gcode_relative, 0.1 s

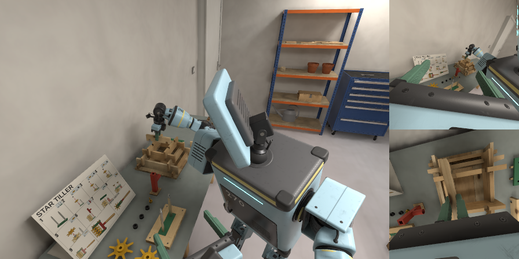R 48 -741 225, 8 -15 -98, -84 -54 1, 12. L 453 69 526, -19 -98 -7, -98 19 -3, 110. Base. Camera 623 306 927, -57 -67 -48, -76 65 -1

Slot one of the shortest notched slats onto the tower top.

T1 G91 G1 X-1.9 Y0.6 Z-4.5 A0.1 B-0.2 C-0.7 S0.0
